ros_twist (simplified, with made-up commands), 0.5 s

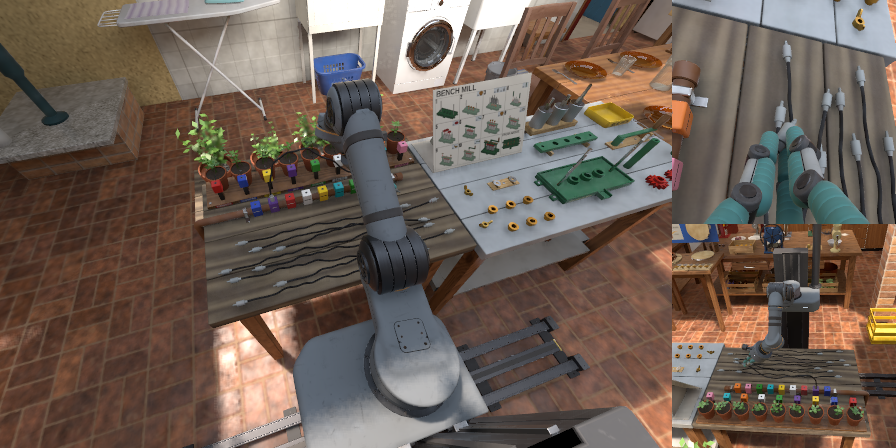R 580 -213 108, -19 -62 -76, -56 -56 60, 10. Base. Head -17 54. Camera 10 147 790, 56 -17 -81, -29 -96 0

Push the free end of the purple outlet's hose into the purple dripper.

twist: {linear: {x: -0.016, y: 0.191, z: 0.073}, angular: {x: 0.33, y: -0.91, z: -0.44}}
gripper: {position: 0.000}
cmd_vel: {linear: {x: 0.000, y: 0.000}, angular: {z: 0.000}}
head: {pan: 0.00, tilt: 0.00}
